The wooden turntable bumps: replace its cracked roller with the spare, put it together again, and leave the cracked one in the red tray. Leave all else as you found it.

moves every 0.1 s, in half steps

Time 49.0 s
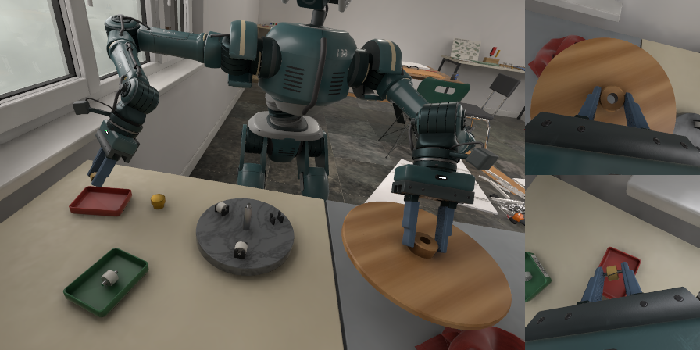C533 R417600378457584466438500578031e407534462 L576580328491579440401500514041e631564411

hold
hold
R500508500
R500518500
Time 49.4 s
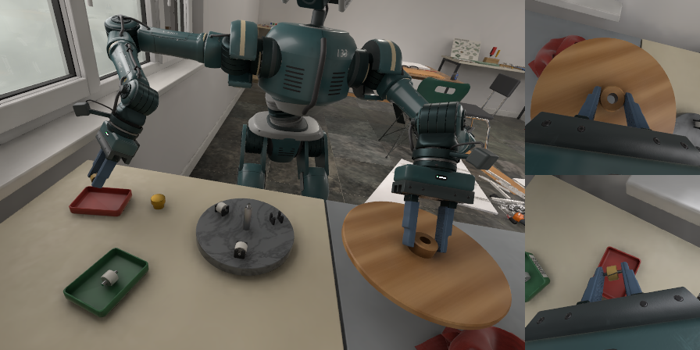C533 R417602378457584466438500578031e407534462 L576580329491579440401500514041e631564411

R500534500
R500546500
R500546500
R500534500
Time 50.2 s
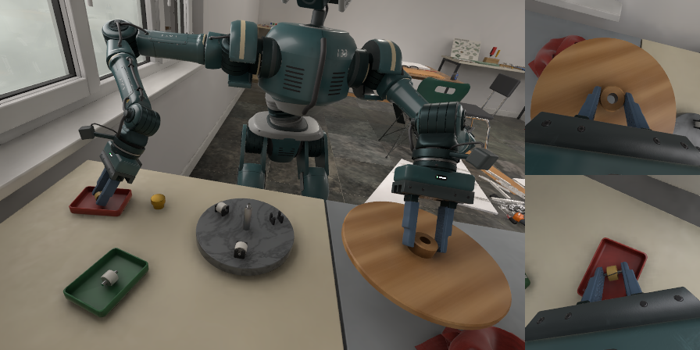C533 R417614378457583466438500578031e407537458 L576580328491579440401500514041e631564411

hold
hold
hold
hold
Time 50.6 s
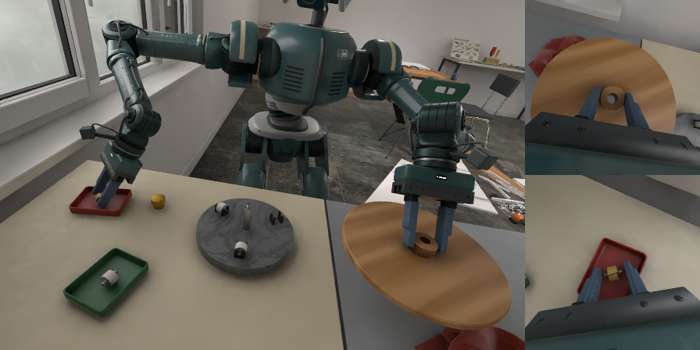C533 R417614378456583466438500578041e407537458 L576580328491579440401500514041e631564411

hold
R500488502
R500474500500502498500
R502454498500510496500
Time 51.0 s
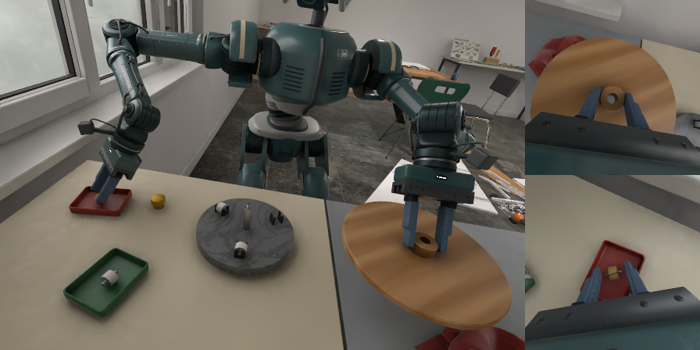C533 R417610378457584466439500579041e407536459 L576580329491579440401500514041e631564411

R507440493502518496505
R516444475503526494500
R526456456503532492500
R534474443505534492500
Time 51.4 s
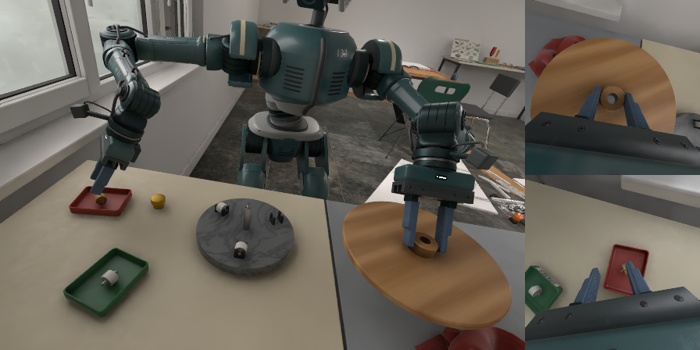C533 R421599371455586478457501590046e408539451 L576580329491579440401500514041e631564411

R538488437503534494500e526528400
R541498434501534494500
R541500434501534494500
R540502436503532492500
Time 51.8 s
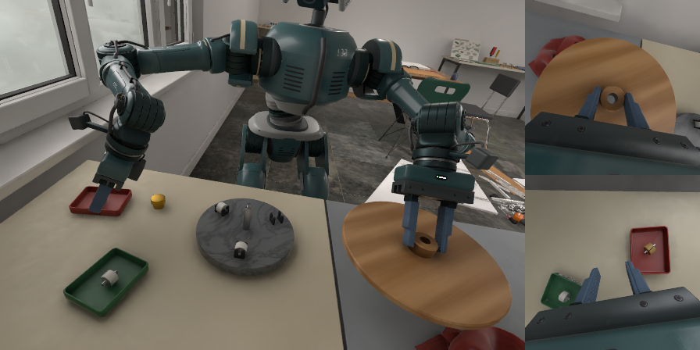C533 R429598359454588490479500598046e416546430 L576580329491579440401500514041e631563411

R541500434501532492500
R540500436499532492500
R541500434499532492500
R543502434499534494500
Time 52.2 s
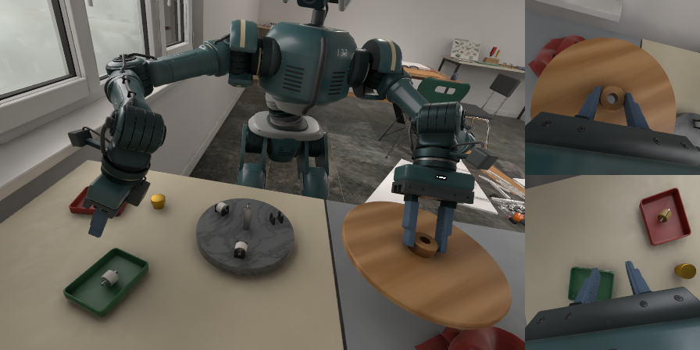C533 R440598342460592503507500600046e429549412 L576580329491579440401500514041e631563411

R541502434499534494500
R541500434497532492500
R538500437497530494500
R529500449496524496500
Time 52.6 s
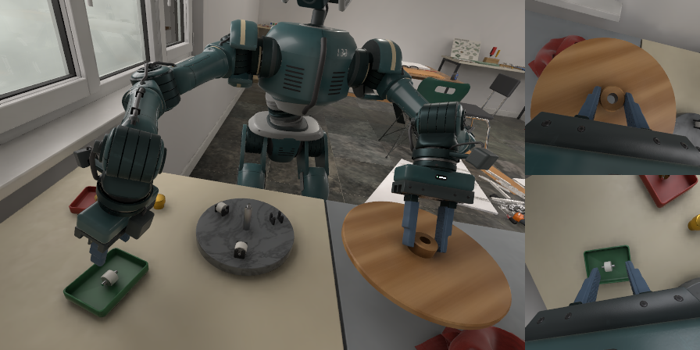C533 R450599329466594511531500595046e448549397 L576580328491579440401500514041e631563411

R519500466496518498500
R508500483
hold
R498500500500500500500
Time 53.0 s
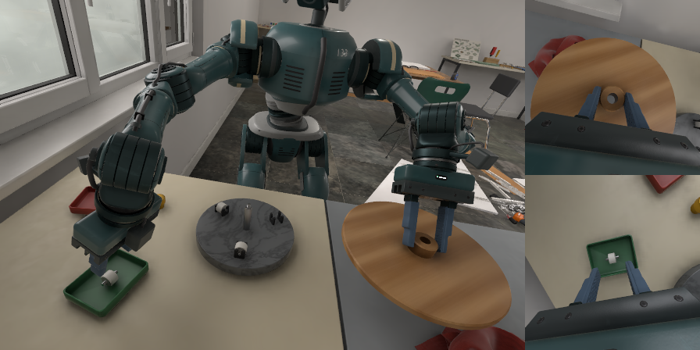C533 R451598325468594512537500593046e457547393 L576580328491579440401500514041e631563411

hold
hold
R496508502
R487520505
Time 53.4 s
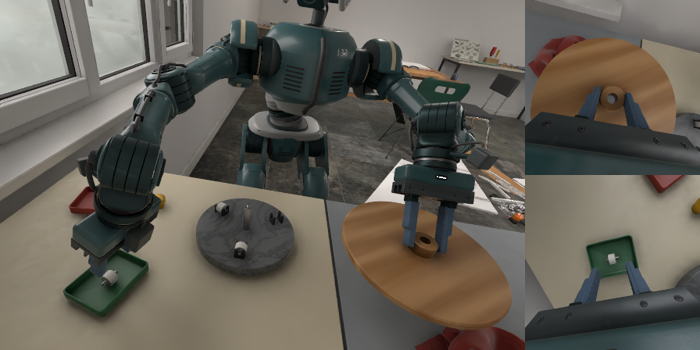C533 R451600325468594512537500593046e457547393 L576580329491579440401500514041e631563411

R479538506
R477552508500498500500
R483554506
R490546503
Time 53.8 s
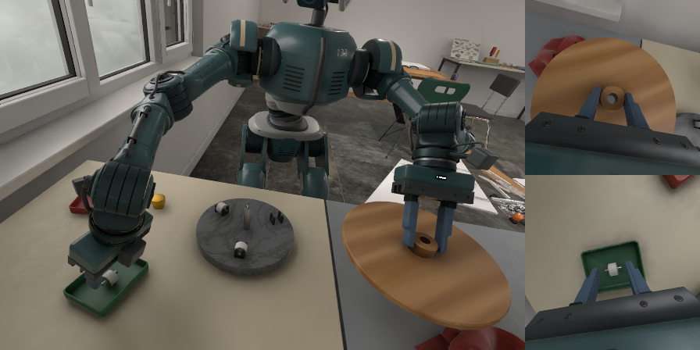C533 R447611327468594512536500593046e456552395 L576580328491579440401500514041e631563411

R496532500
R500522500500500500460
R500510500498500500460
R500502500498498500460
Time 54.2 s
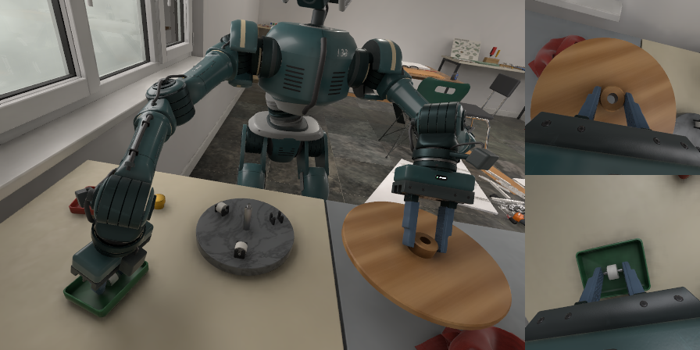C533 R446615327468594512536501593032e457554395 L576580328491579440401500514041e631563411

R500500500500498500465
hold
hold
hold
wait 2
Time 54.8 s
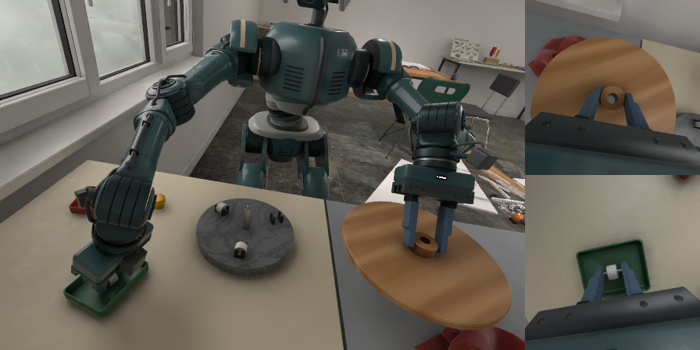C533 R446615327468594512535500594031e457554395 L576580329491579440401500514041e631563411

R500486502
R500470502
R502454500500490500500e475474508
R506444501500478502500
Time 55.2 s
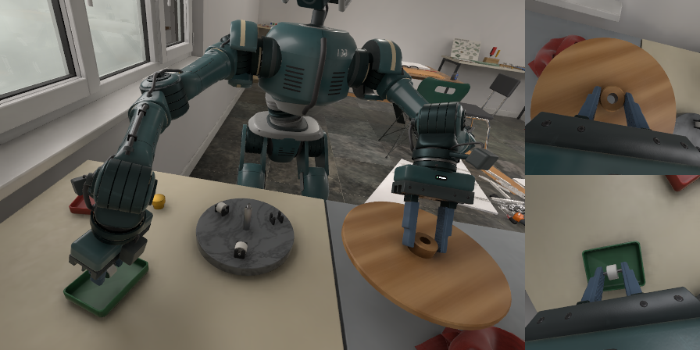C533 R447607327467594510530501595031e453552395 L576580328491580440401500514041e631564411

R511446509502470502500
R521452514502466502500
R530460517502464504500
R536466520502462504500
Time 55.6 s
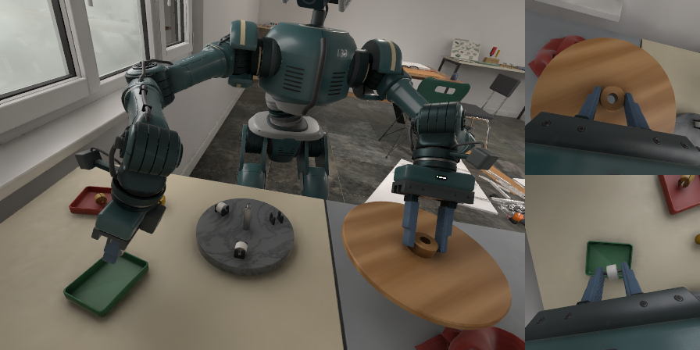C533 R452597330463593501503500600031e445548399 L576580328491579440401500514041e631564411

R540474522502462504500
R542478524500464502500
R546482525500464502500
R546484527500464504500
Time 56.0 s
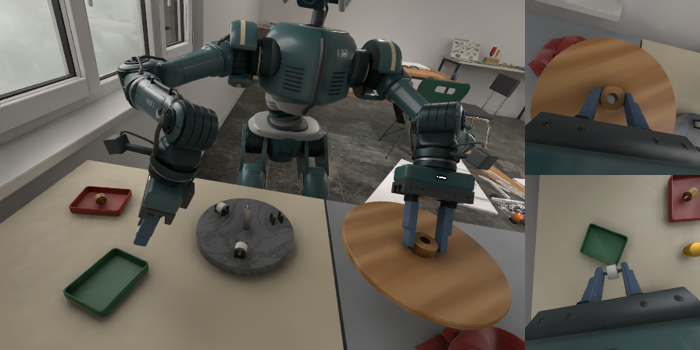C533 R462593335462592490475500597031e439547403 L576580328491579440401500514041e631564411

R546484527500462504500
R546486525500462502500
R546488525500464502500
R550488525500464504500
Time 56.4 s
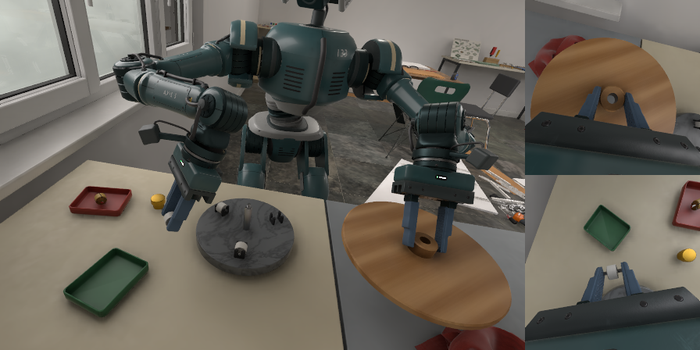C533 R472590341464591478448500586031e436547405 L576580328491579440401500514041e631564411

R548490525498464504500
R548490527498462502500
R548492527498462502500
R552494525498462502500
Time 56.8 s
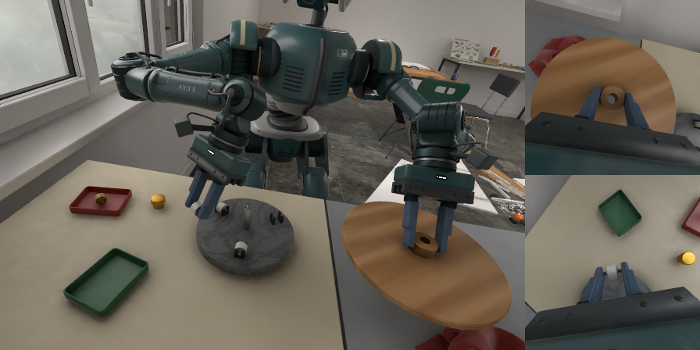C533 R482588347470589467426500567031e435547406 L576580328491579440401500514041e631564411

R552496527498464502500
R550498527498464502500e502494498
R550498527498462502500
R550498527498462502500
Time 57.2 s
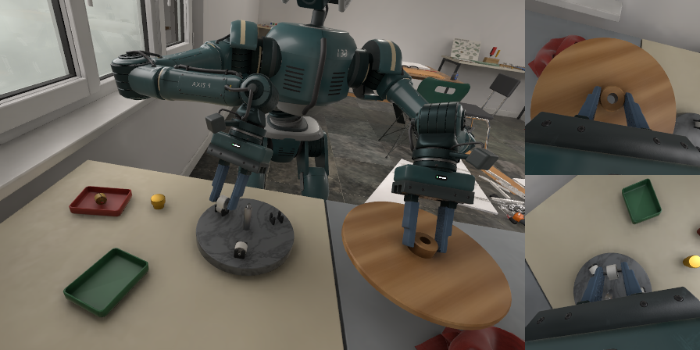C533 R493587354479588458410500544031e435546406 L576580328491579440401500514041e631564411

R552500527498462502500
R554500527498464500500
R554500527496464500500
R552500527496464500500
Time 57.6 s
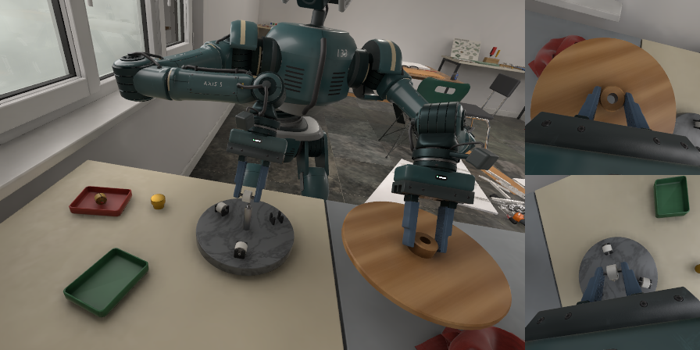C533 R503587359490587452402500520031e436546405 L576580328491579440401500514041e631564411

R551500529498462500500
R551500529498462502500
R551504529496462500500
R549510529496462500500
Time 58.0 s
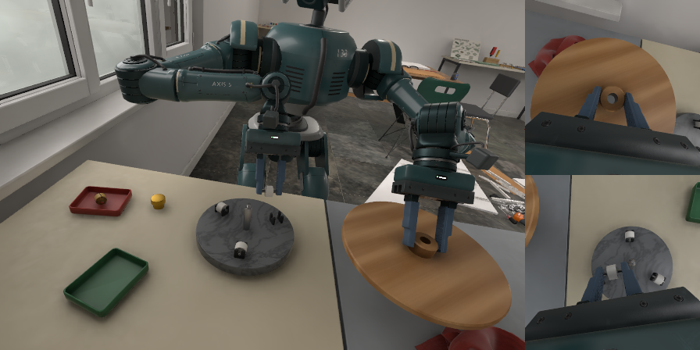C533 R516588367506586449401500487031e437547404 L576580328491579440401500514041e631564411

R542524524496464500500
R534540517496464498500
R519548510498468498500
R508548505498474500500
